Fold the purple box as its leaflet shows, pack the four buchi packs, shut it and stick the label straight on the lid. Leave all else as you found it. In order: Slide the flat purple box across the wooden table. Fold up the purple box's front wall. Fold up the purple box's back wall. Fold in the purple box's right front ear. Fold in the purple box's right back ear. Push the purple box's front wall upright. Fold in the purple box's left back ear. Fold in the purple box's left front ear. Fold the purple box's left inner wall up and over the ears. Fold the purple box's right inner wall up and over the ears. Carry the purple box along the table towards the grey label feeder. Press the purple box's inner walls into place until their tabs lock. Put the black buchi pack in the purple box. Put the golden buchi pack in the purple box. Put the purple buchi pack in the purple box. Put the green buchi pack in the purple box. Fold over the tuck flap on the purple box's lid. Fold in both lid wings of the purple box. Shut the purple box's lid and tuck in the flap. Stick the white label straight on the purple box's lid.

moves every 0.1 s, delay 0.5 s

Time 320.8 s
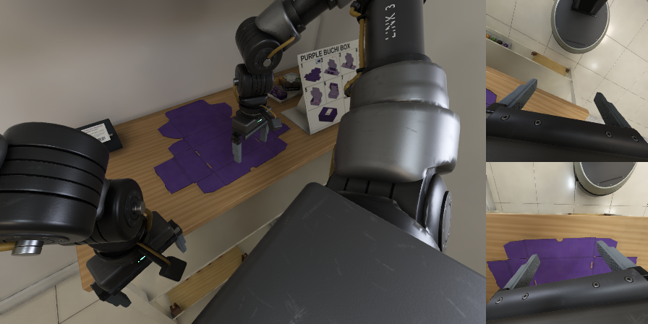C546 R505609370500600499434499425110e551497360 L458607284500600500434500425110e413504258 E451546

hold
R500503500 L500503500
R500509500e500509500 L500509500e500509500
R500518500e500518500 L500518500e500518500
R500524500e500523501 L500524500e500524500
R500526500e499524502 L500526500e500525502
R500524499e499523501 L500524500e500523501
R500521500e500521500 L500521500e500521500
R500515500e502518498 L500515499e500517497
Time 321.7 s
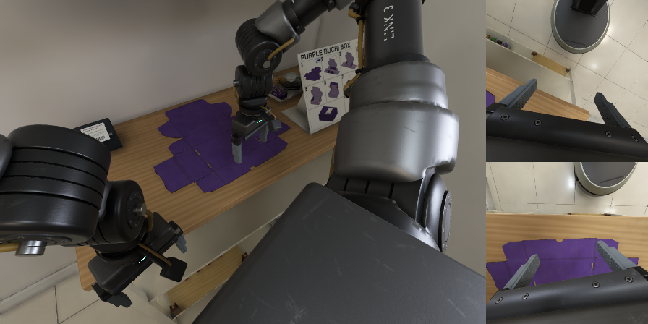C546 R505609370500600499434499425110e551498361 L458608285500600500434500425110e413504258 E451546

R500507500e502511497 L500508499e500510496
hold
hold
hold
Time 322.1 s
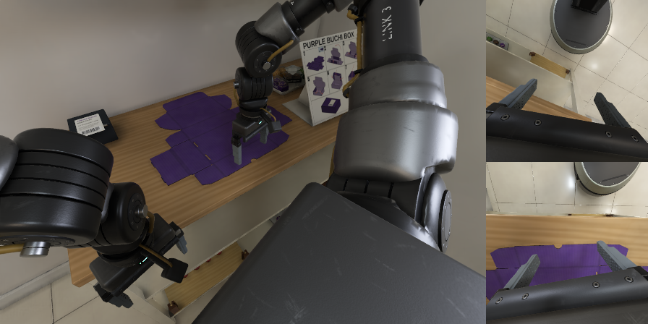C546 R506611370500600499434499425110e551498361 L458609285500600500434500425110e413505259 E451546

hold
hold
B501500496
R500500499 B502500489
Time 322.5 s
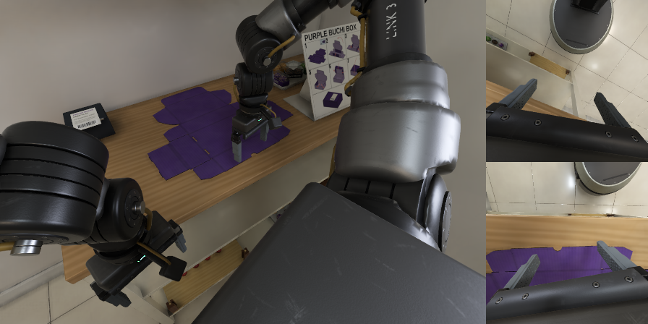C546 R505608370500600500434499425110e551497360 L458607284500600500434500425110e413503258 E451546

B503500480
B504500472
B505500464
R501500500 B506500457
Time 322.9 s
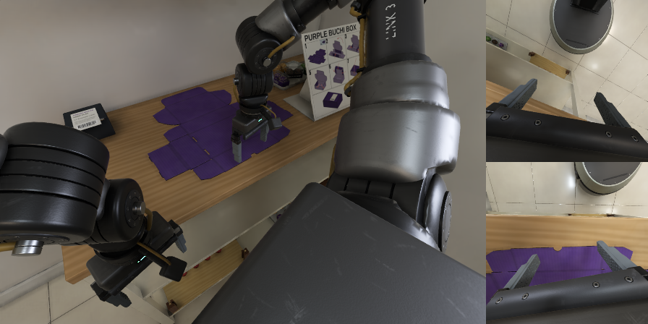C546 R506608370500600499434499425110e551497360 L458607284500600500434500425110e413504258 E451546

B508500450
R501500500 B509500443
L500500501 B509499437
R501500500 B510499432
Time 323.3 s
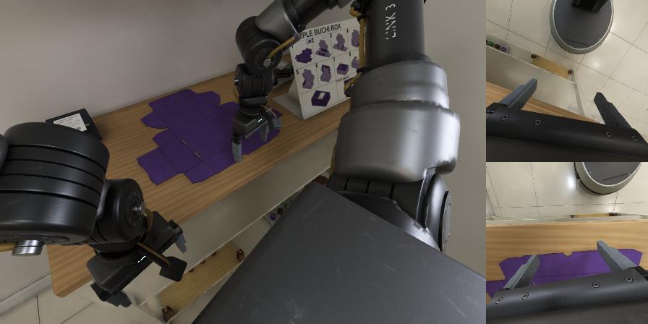C546 R506609370500600499434499425110e551497360 L458607284500600500434500425110e413504258 E451546

B511499428
B512499425
B512499421
R501500500 B512499419
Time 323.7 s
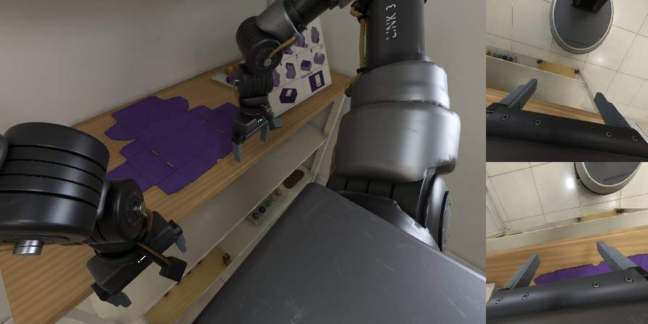C546 R506609370500600499434499425110e552497360 L458607285500600500434500425110e413504258 E451546

B512499419
B513499418
B513499419
L500500500 B512499421
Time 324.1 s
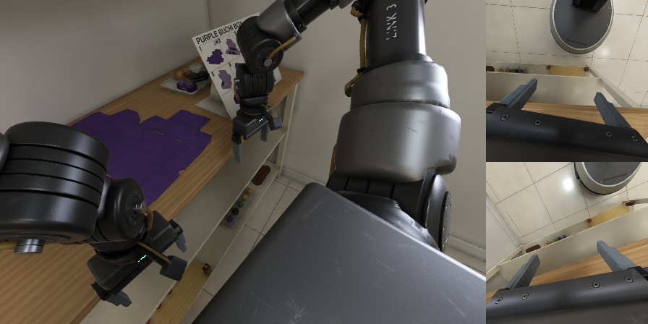C546 R506609370500600499434499425110e552497360 L458607285500600500434500425110e413504258 E451546

B511499423
B511499425
B511499431
R499500499 B510499435
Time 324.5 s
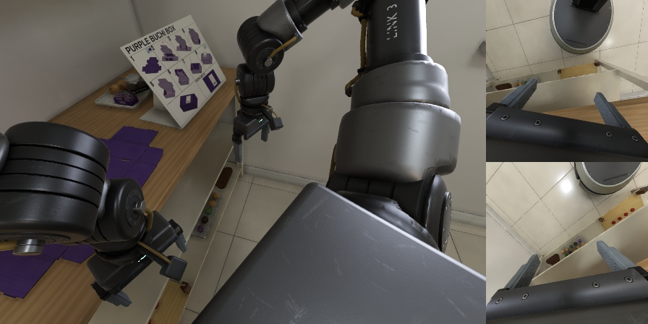C546 R506609370500600499434499425110e548497361 L458607285500600500434500425110e412504255 E451546

B509499441
B508499447
L500499499 B507499454
R499499500 B506499461
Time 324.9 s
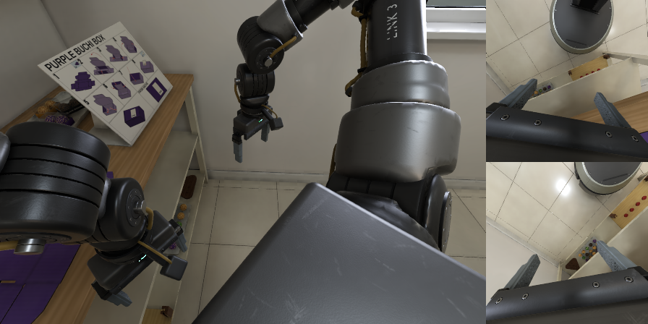C546 R506609370500600499434499425110e552497360 L458607285500600500434500425110e413504258 E451546

B505500468
L499500499 B503500476
B502500484
R499500499
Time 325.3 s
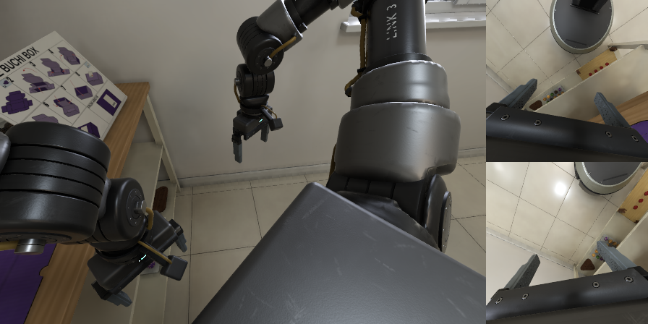C546 R506609370500600499434499425110e552497360 L458607285500600500434500425110e413504258 E451546

hold
hold
hold
hold
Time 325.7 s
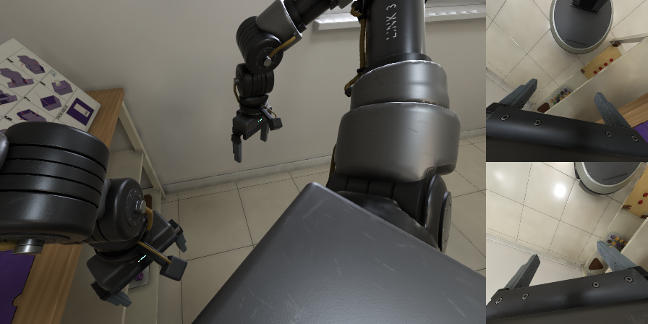C546 R506609370500600499434499425110e552497360 L458607284500600500434500425110e413503258 E451546

hold
E511499
E535496
E567492
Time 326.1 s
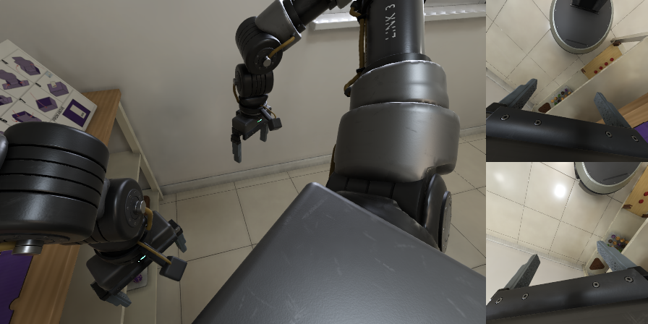C546 R505609370500600499434499425110e552497361 L458607285500600500434500425110e413503258 E451546

E600488
E626484
E643482
E650482
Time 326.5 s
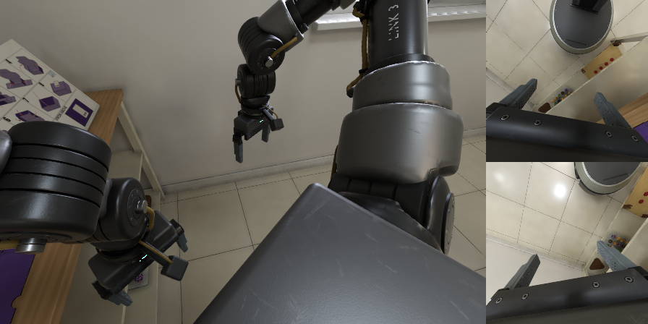C545 R512609370500600499430499428110e557497358 L460607286500600500431500428110e414504262 E453546

E645483
E630484
E605487
E572491
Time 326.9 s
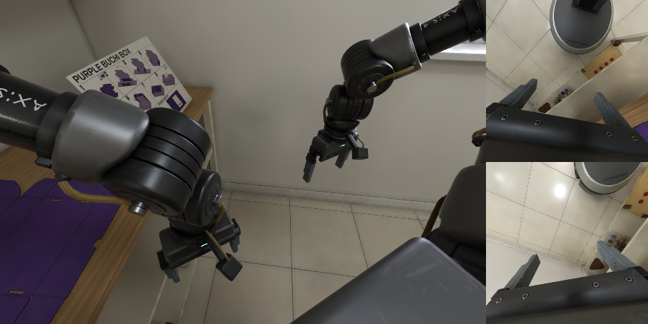C542 R576610346499600500405499470110e610498314 L491608297500600500405500469110e439505297 E482542

hold
hold
hold
hold
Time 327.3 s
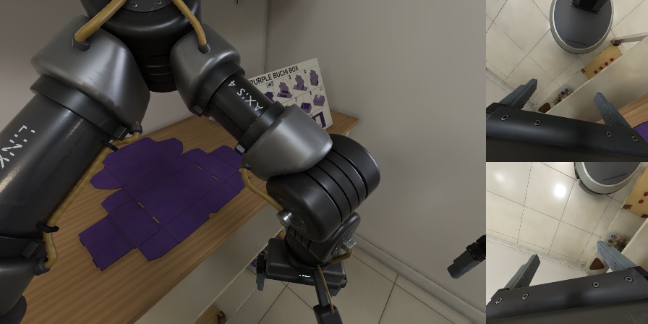C538 R627611282499600500404499528110e638500237 L529610289500600500404500527110e486506318 E515538

hold
hold
hold
L500500501
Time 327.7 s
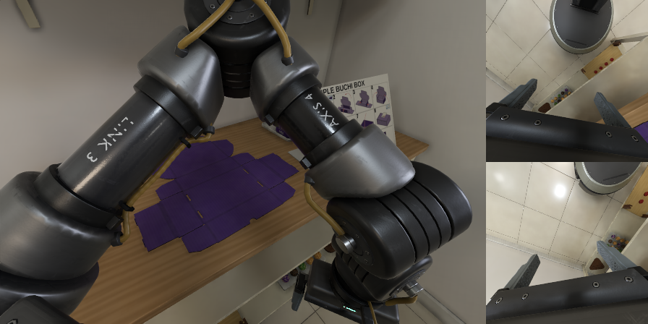C537 R633612265499600500408499540110e638500218 L537610284500600500408500540110e498507319 E523537

L502499506499497500500
L504496515497492500500
L507494528495487500500
L508492542493482500500e475503522
L507491557491477499500e467505527
L503490569489473498500e459508531
L495491582487470498500e452512533
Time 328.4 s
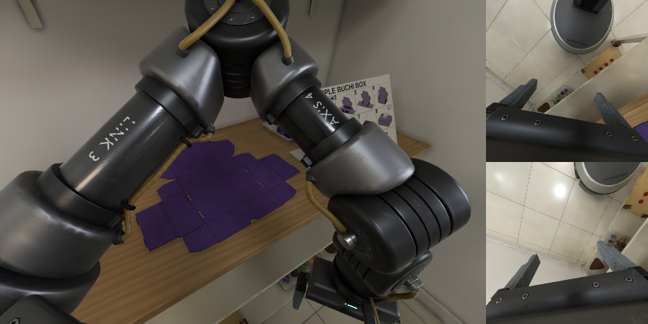C537 R633612264499600500409499541110e637500218 L538609287500600498406501535110e496507321 E523537

L484492592486469497500e446515532
L470495600486467495500e440519531
L455498602486466494500e437521527
L440502598487467494500e436523522
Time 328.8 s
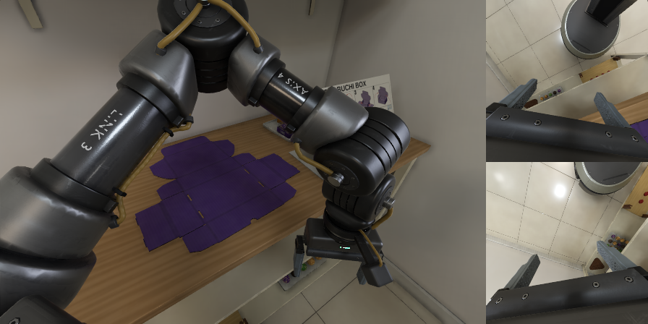C537 R633612264499600500409499541110e637500218 L541606309503599486400504503110e482509333 E523537

L427505592488469494500e437524516
L419508581490471494500e440524510
L417510568492474494500e444522505
L420510554494477495500e451521502
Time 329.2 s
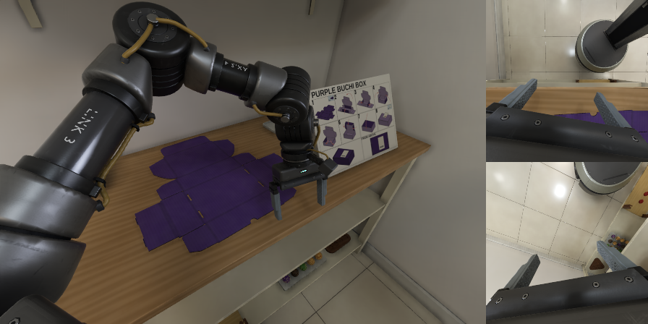C537 R633612264499600500409499541110e637500217 L532603344517594472408505462110e465514343 E523537

L429509539496482496500e460517499
L444508526497486498500
L463505516499491499500
L482502507500496499500
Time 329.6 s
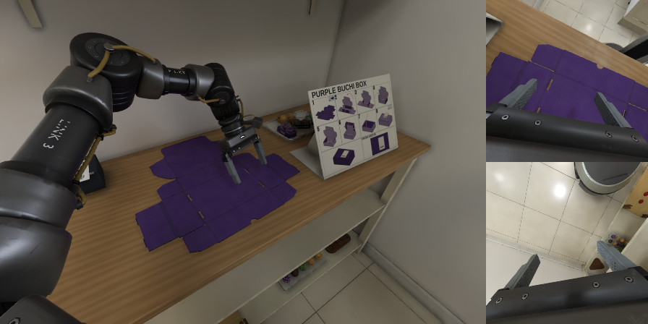C537 R633612264499600500409499541110e638500217 L497606385541585469437502422110e434527350 E523537

L495500502500499500500
L500500500
hold
hold
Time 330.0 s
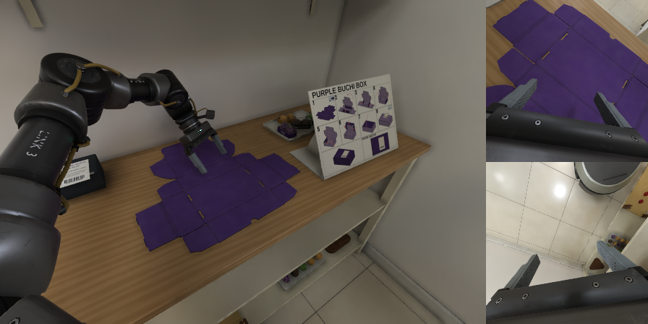C537 R633612264499600500409499541110e638500217 L474609397551582474455500411110e422532350 E523537

hold
hold
hold
R501499499501499501500
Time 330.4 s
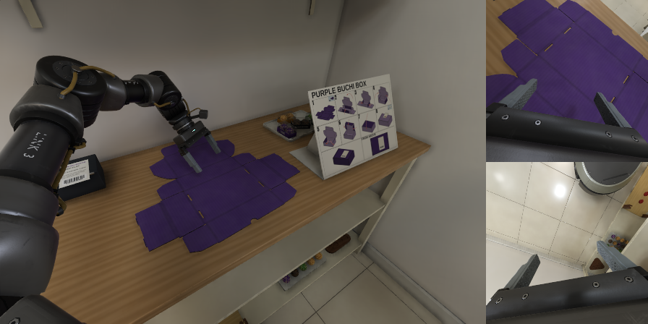C537 R633612264499600500409499541110e638500217 L471610399552582475456500410110e420533350 E523537

R503499498503499501500
R505499498504498502500e503502485
R506498497505497503500e503502482
R506498497507497504500e504504476
R506499497509496504500e506508470
R507500497510494504500e506512467
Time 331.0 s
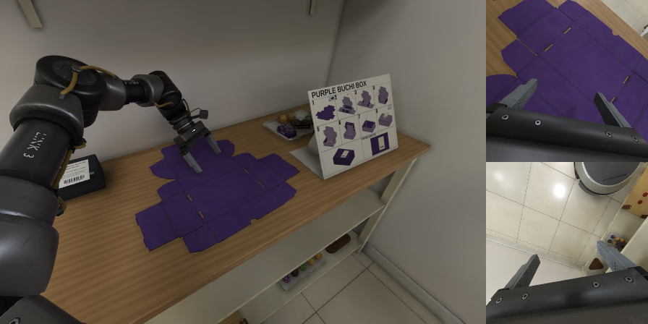C537 R634611264499600502408498540110e638501215 L472610398552582475456500410110e420533350 E523537

R506501497511493504500e507517465
R504502499513492505500e507520462
R502503502516491505500e507524461
R499505504518489505500
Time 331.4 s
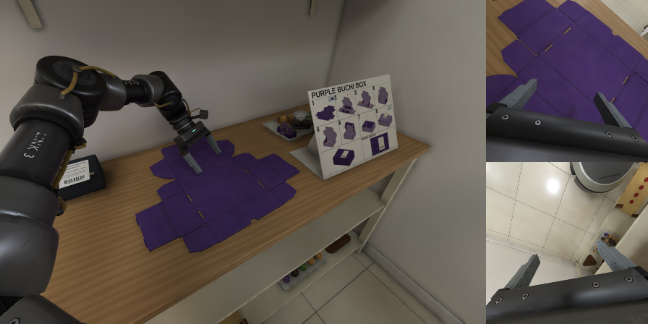C537 R636611263493599512407489534110e640503205 L472610399552582475456500410110e420533350 E523537

R496507508519488504500
R492508513521487503500
R488507518523485503500e507546474
R483506524525484502500e507551479
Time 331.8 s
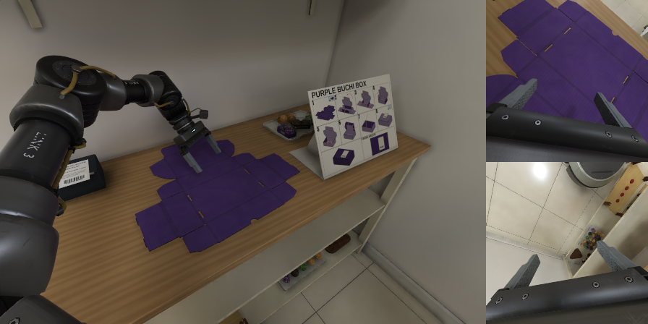C537 R638612262484594529405478520110e643511190 L472610399552582475456500410110e420533350 E523537

R478505529526483500500e507552488
R473503534527483498500e507553496
R468499539529482497500e508553505
R464495543530482495500e507552514
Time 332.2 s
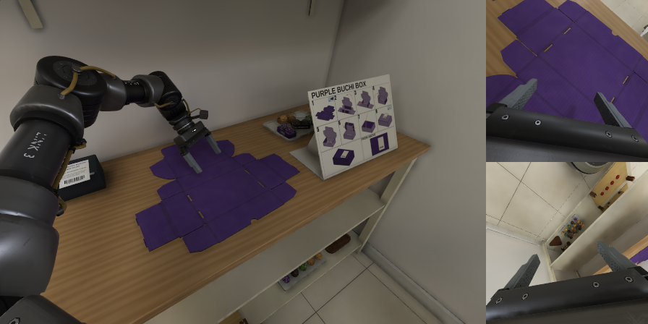C537 R635614267473583549404471497110e645523179 L471610399552582475456500410110e420533350 E523537

R460492544530482493500e507548524
R455488545531482492500e506543533
R450481547533481491500e505540541
R447478544532482490500e503535546
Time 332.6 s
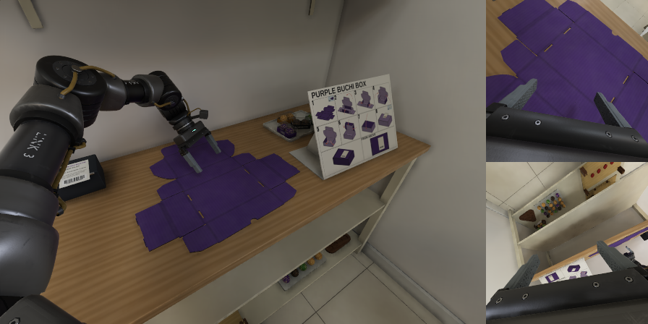C537 R625616280459560569409480463110e648545173 L471610399552582475456500410110e420533350 E523537

R447476539531483489500e502525549
R445474535531484488500e501516553
R446473530529485488500e500507553
R446473525529486487500e497503554
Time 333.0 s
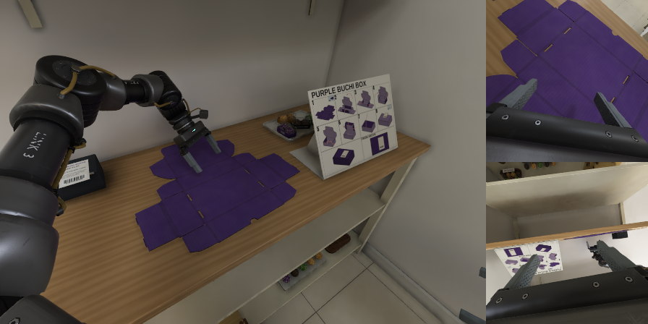C537 R605610301441528576425517436110e651570187 L471610399551582475456500410110e419533350 E523537

R449475520528487487500e496495552
R452477516526488487500e495489549
R455479512525489488500e493487546
R459481508523490489500e492484542
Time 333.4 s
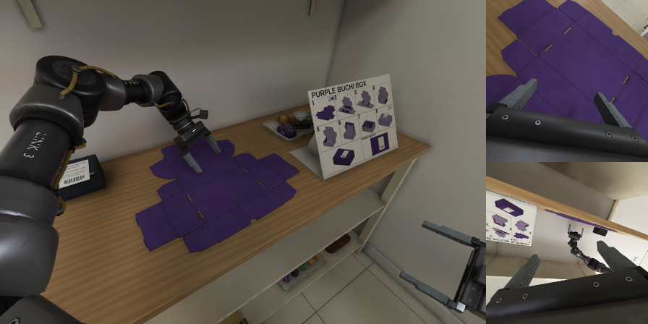C537 R585601315428509569445553436110e652577204 L472610399551582475456500410110e419533350 E523537

R463484505521490489500e491483538
R467486503519491489500e491482533
R472489502517493491500e492480528
R477491501515494492500e492481524
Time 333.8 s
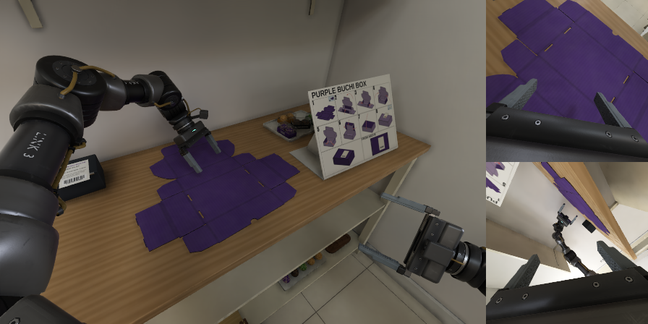C537 R564591324417499556469584456110e650575226 L472610399551582475456500410110e420533350 E523537

R482494500512495493500e493483519
R486495500510496495500e494487515
R490496500507497496500e495490511
R494498499504498498500e497495506
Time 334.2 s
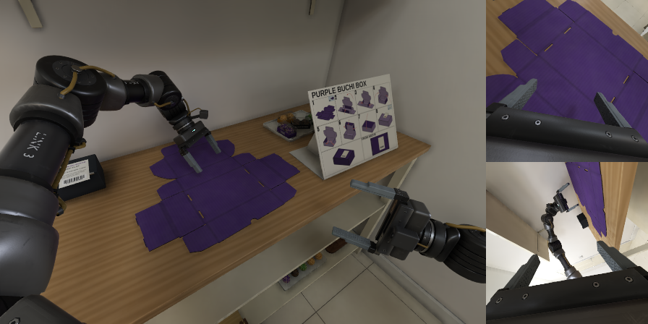C537 R547584326409498542490598483110e646566245 L472610399551582475456500410110e420533350 E523537

R497499499502499499500
hold
hold
R500521500500500500460
